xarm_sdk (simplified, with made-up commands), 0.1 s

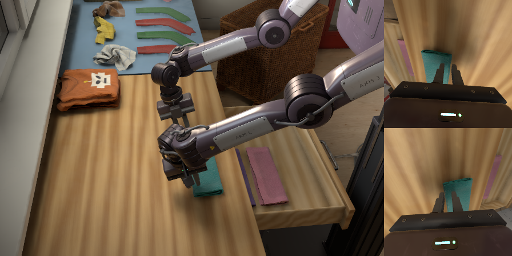R 506 -200 807, -27 17 -95, -96 0 27, 18. L 508 22 806, -27 -17 -95, 96 0 -27, 18. Base. Camera 645 842 1717, -12 -75 -65, -99 13 3
right.set_servo_cartesian([505.6, -200.2, 807.5, 164.0, 9.4, -92.8])
right.set_gripper_position(136)
left.set_servo_cartesian([508.0, 22.0, 806.2, -163.9, 9.4, 92.7])
left.set_gripper_position(138)
base.move(0.0, 0.0, 0.0)

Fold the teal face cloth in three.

right.set_servo_cartesian([515.7, -199.8, 813.2, 168.6, 9.5, -92.1])
left.set_servo_cartesian([517.5, 23.7, 812.6, -168.5, 9.7, 91.9])
base.move(0.1, 0.1, 0.0)
